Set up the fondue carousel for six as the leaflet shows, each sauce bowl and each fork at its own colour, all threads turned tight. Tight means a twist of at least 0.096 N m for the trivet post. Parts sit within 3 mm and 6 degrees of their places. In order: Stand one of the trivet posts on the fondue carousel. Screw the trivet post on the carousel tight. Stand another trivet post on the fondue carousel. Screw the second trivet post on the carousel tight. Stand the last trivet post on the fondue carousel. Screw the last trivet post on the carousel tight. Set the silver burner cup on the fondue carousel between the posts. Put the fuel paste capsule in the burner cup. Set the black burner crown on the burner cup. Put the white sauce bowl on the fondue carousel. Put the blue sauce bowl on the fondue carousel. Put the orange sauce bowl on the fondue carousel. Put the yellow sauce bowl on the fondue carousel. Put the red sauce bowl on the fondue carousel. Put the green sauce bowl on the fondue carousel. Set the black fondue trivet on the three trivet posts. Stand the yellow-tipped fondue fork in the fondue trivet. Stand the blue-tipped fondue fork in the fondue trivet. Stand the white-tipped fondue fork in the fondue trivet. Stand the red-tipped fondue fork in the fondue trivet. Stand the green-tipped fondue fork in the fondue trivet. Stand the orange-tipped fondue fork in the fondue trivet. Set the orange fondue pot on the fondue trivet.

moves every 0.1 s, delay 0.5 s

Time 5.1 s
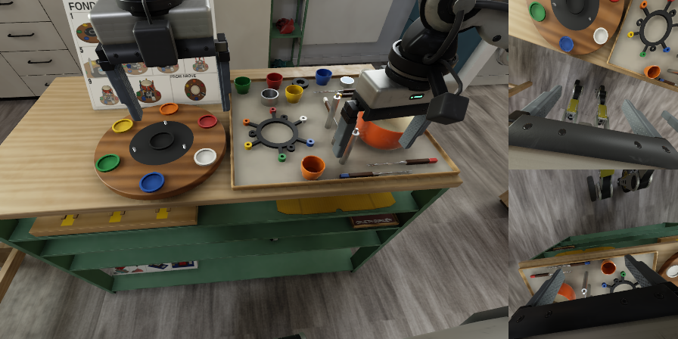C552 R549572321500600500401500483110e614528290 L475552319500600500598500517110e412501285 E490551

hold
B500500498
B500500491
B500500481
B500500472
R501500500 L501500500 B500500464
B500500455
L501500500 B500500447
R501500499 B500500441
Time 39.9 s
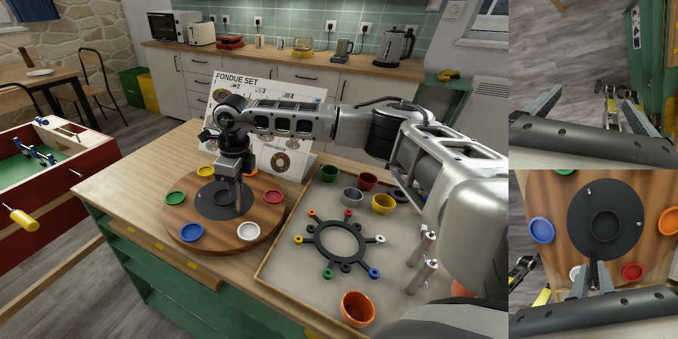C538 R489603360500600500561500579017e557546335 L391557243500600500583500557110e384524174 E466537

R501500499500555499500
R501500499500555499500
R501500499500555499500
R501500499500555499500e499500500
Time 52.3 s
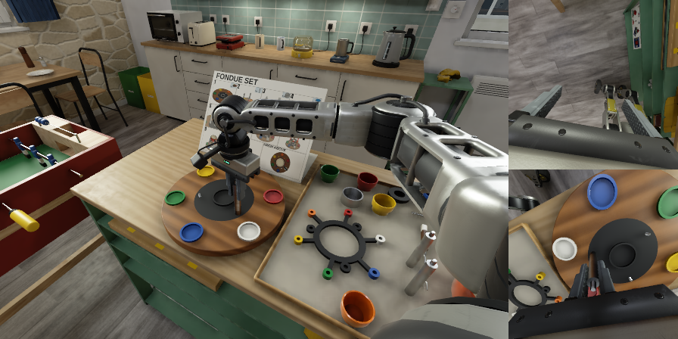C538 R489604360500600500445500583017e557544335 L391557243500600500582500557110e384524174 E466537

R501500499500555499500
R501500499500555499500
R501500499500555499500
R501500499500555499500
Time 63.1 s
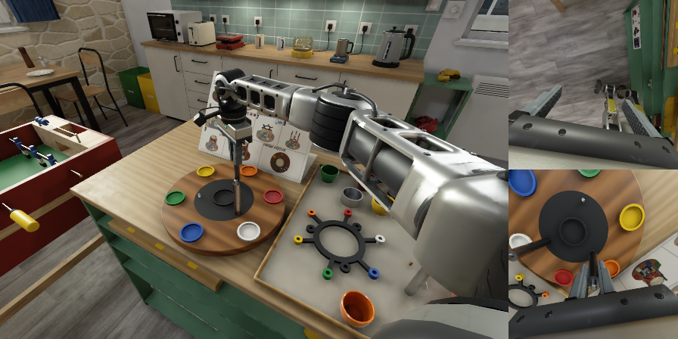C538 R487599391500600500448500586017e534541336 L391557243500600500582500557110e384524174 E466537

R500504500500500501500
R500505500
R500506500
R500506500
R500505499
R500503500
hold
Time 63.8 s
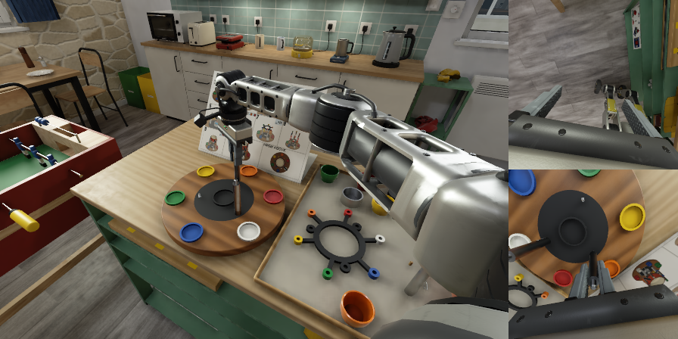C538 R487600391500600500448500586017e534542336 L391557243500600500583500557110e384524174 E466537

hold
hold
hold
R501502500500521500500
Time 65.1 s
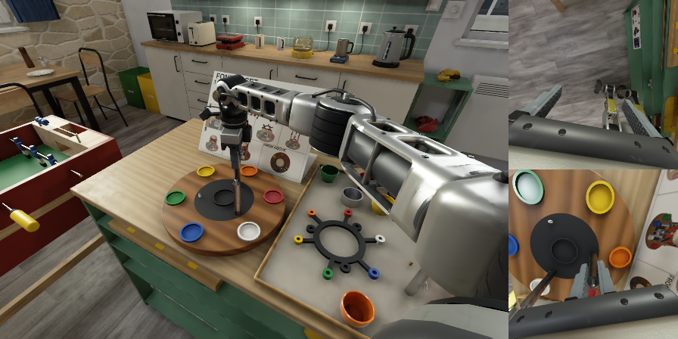C538 R487602391500600500534500594017e534543336 L391557243500600500582500557110e384524174 E466537

R500502499499552500500
R500502499499553500500
R500502498499553500500
R500502498499553500500
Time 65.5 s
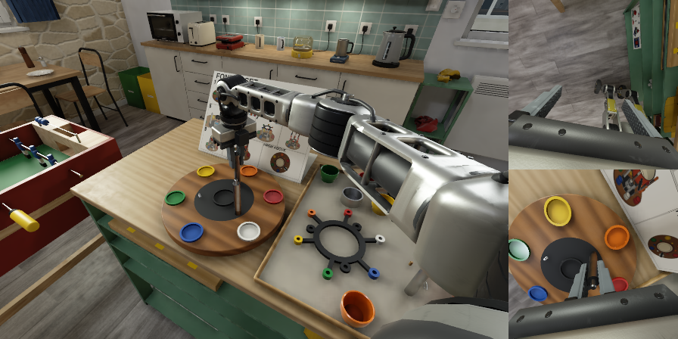C538 R487602391500600500590500543017e534544336 L391557243500600500582500557110e384524174 E466537

R500502499499552501500
R499502499499552501500
R499502499499553500500
R499502499500553501500
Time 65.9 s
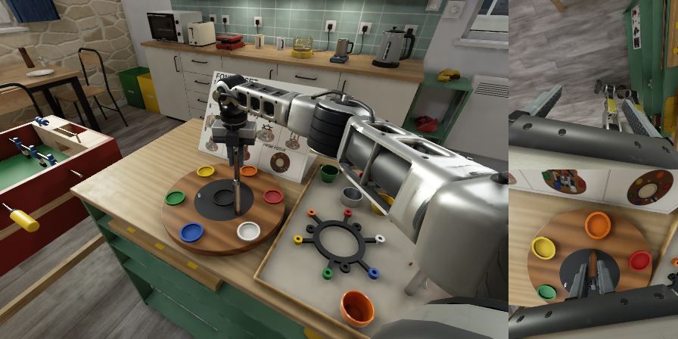C538 R488602391500600500595500468017e534544336 L391557243500600500582500557110e384524174 E466537

R499502499500552501500
R499502499500552501500
R499502499500552501500
R499502500500549501510
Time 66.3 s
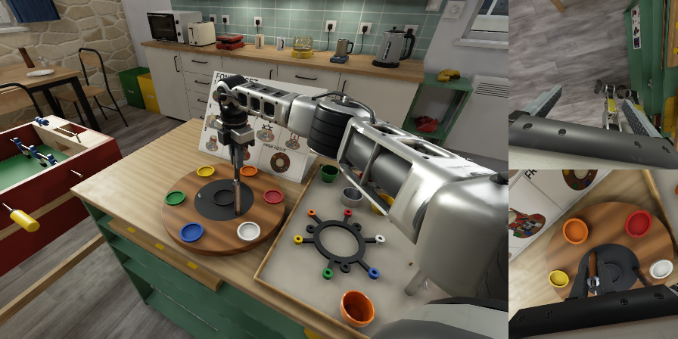C538 R488602391501600500545500411017e533544335 L391557243500600500583500557110e384524174 E466537

R499502500500531501500
R499501500500512501500
hold
R500500500500496500500
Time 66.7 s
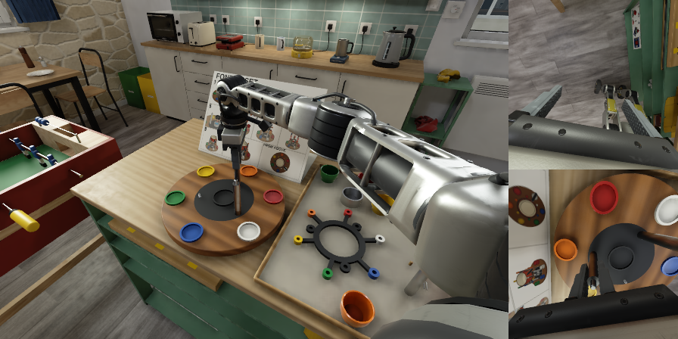C538 R488602391500600500470500405017e534545335 L391557243500600500583500557110e384524174 E466537

R500500500500477500500
R500500500500457500500
R500500501500448500500
R500500501500446500500
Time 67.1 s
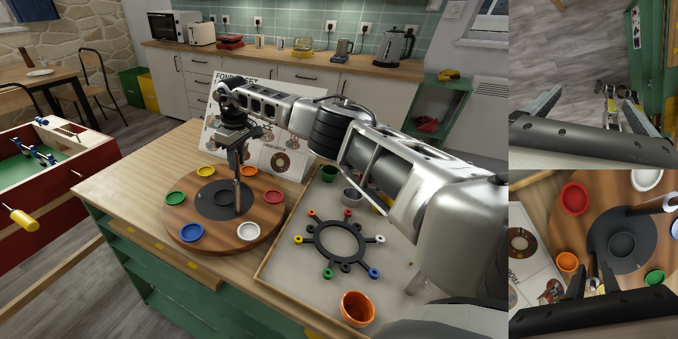C538 R488603390500600500445500417027e534545335 L391557243500600500582500557110e384524174 E466537

R499500500500446500500
R499500500500446500500
R500500500501445500500
R500500500501445500500
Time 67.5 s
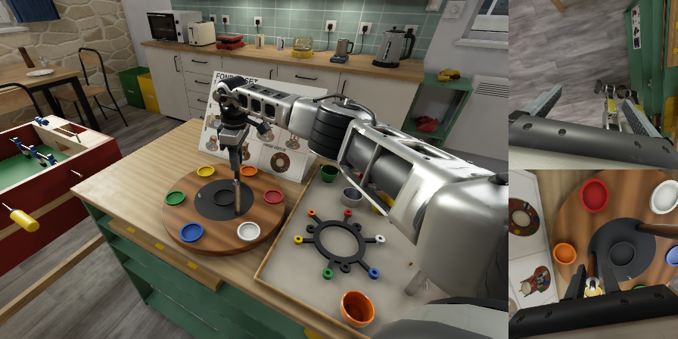C538 R488603391500600500494500400027e534545335 L391557243500600500583500557110e384524174 E466537

R500500500500446500500
R500500500500446500500
R500500500500446500500
R500500500500446500500
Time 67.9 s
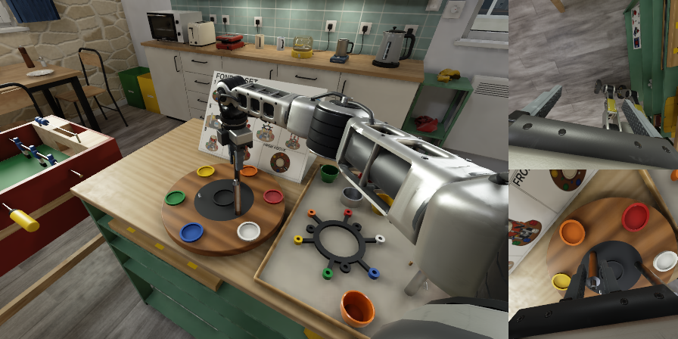C538 R487603391500600500568500427027e534544335 L391557243500600500582500557110e384524174 E466537

R500500500500446500500
R500500500500446500500
R500500500500445500500
R500500500500445500500
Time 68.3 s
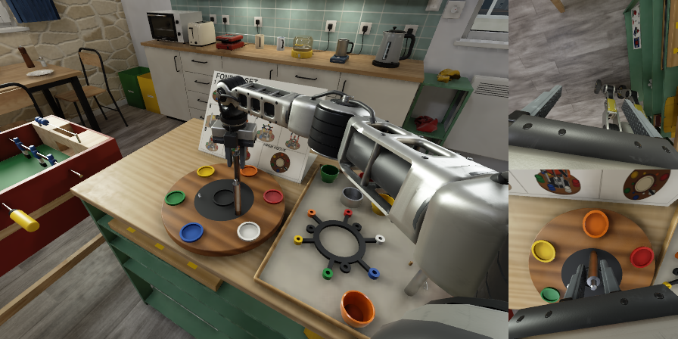C538 R488603391500600500600500499027e534544336 L391557243500600500583500557110e384524174 E466537

R500500500500446500500
R500500500500446501500
R500500500500446501500
R500500500500446500500
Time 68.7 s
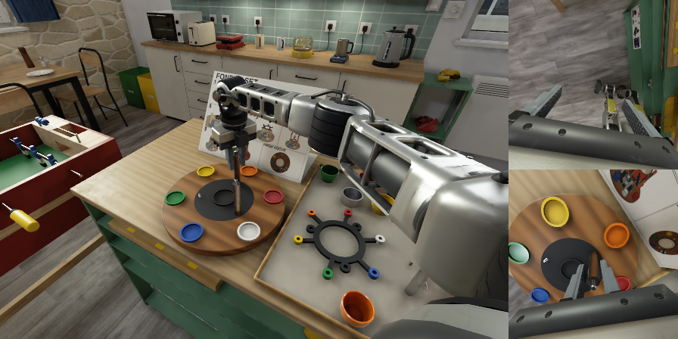C538 R488603391500600500569500572027e534543336 L391557243500600500582500557110e384524174 E466537

R500499500500446500500
R500500500500446500500
R500500500500446500500
R500500500500445500500
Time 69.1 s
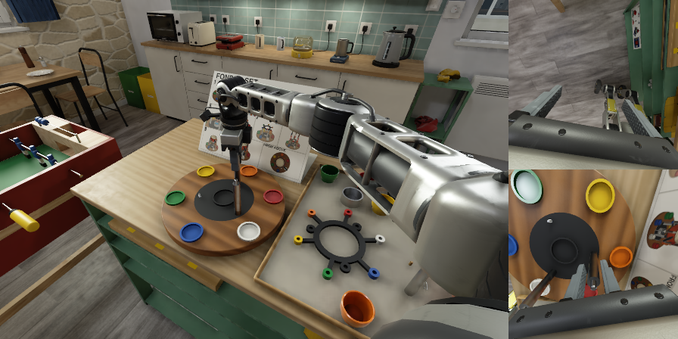C538 R488603391500600500496500600027e534543336 L391557243500600500583500557110e384524174 E466537

R500500500500445500500
R500500500500446500500
R500500500500446500500
R500500500500449500500
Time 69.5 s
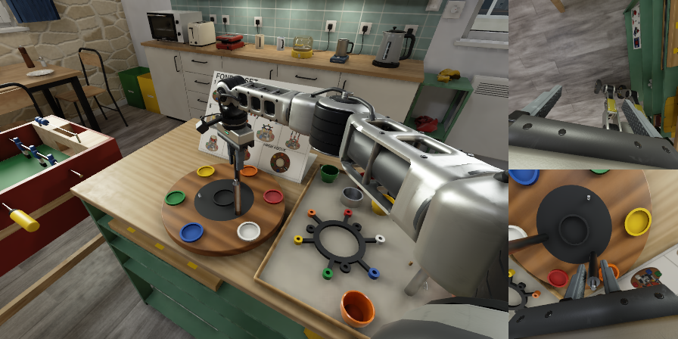C538 R487603391500600500425500566027e534543336 L391557243500600500582500557110e384524174 E466537

R500500500500468500500
hold
hold
R500500500500500500500
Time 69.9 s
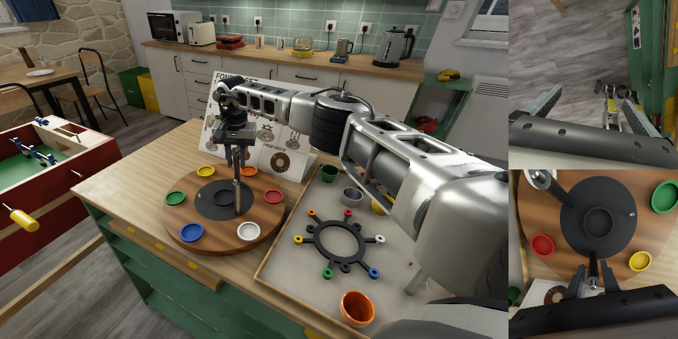C538 R487603391500600500400500490027e534542336 L391557243500600500582500557110e384524174 E466537

hold
R500500500500500500473
hold
hold
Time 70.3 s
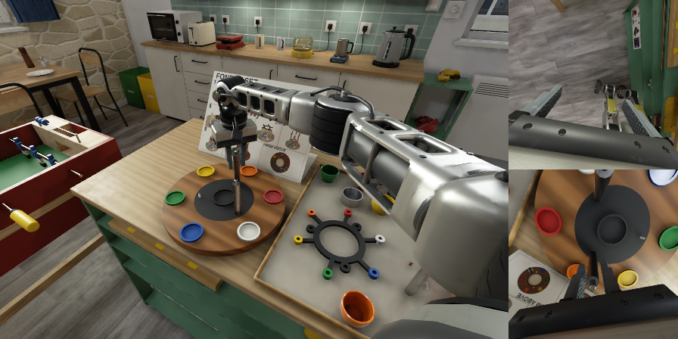C538 R487603391500600500407500463027e534542336 L391557243500600500582500557110e384524174 E466537

hold
R500500499500504500500
R500501499500523500500
R500501500500543500500
R500501500500552500500
R500501500500554500500
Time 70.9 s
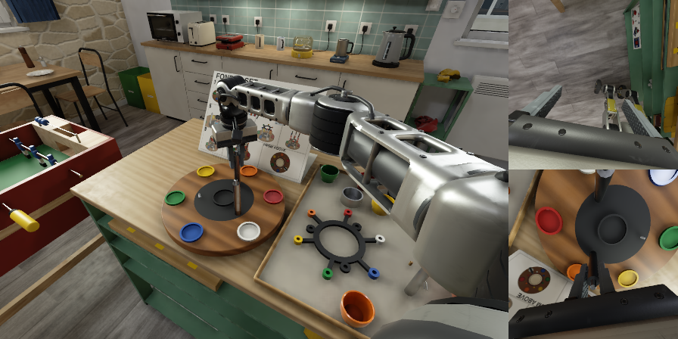C538 R488603391500600500407500463017e534542336 L391557243500600500582500557110e384524174 E466537

R500501499500554500500
R500501499500554500500
R500501500500554500500
R500501500500554500500
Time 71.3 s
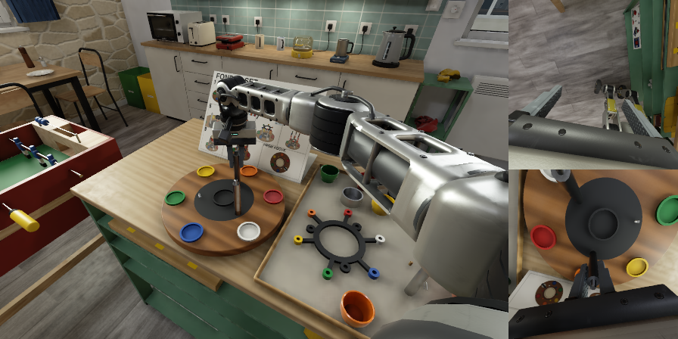C538 R488603391500600500403500525017e534542336 L391557243500600500583500557110e384524174 E466537

R499501500500554500500
R499501499500555500500
R500501499500555500500
R500501500499554500500
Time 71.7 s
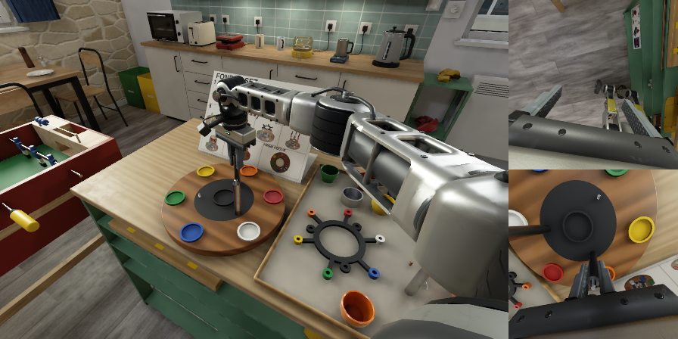C538 R488603391500600500442500582017e534543336 L391557243500600500583500557110e384524174 E466537

R500501500499554500500
R499501499500554500500
R499501499500554500500
R500501500500554500500
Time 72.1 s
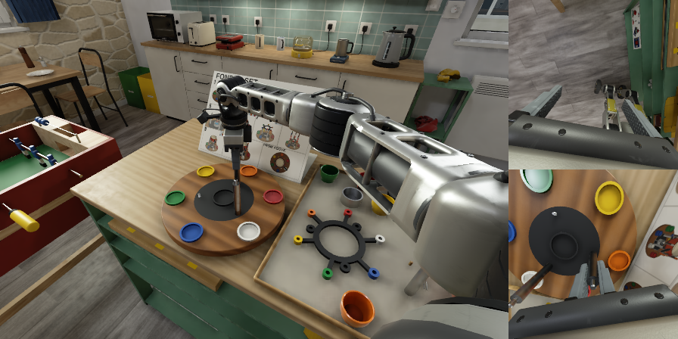C538 R488603391500600500520500598017e534543336 L391557243500600500582500557110e384524174 E466537

R500501500500555500500
R500501500500555500500
R499501500500554500500
R499501500500554500500
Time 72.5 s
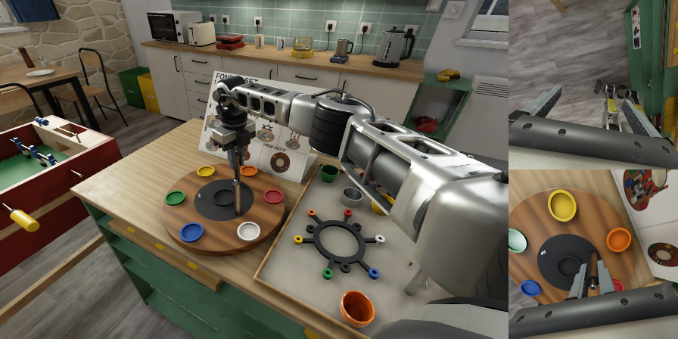C538 R488603391500600500590500544017e534543336 L391557243500600500582500557110e384524174 E466537

R500501500500554500500
R500501500500554500500
R500501500500554500500
R500501500500555500500
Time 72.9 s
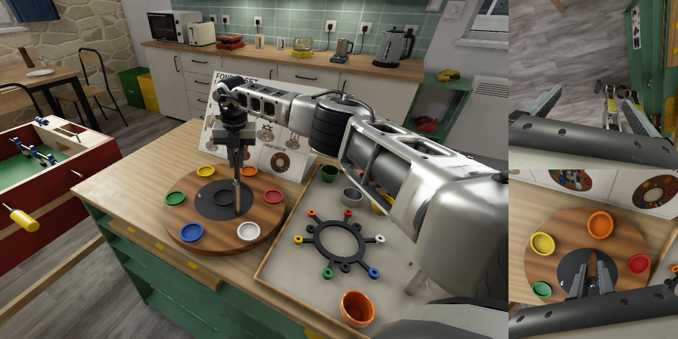C538 R488603391500600500597500475017e534544336 L391557243500600500582500557110e384524174 E466537

R500501500500555500500
R500501500500554500500
R500501500500554500500
R500501500500551500510
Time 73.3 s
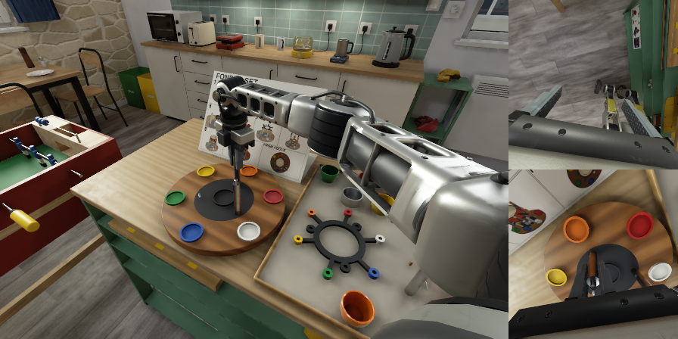C538 R488603391500600500540500408017e534544335 L391557243500600500582500557110e384524174 E466537

R500501500500532500500
hold
R499499500500502501500
R499499500500496501500
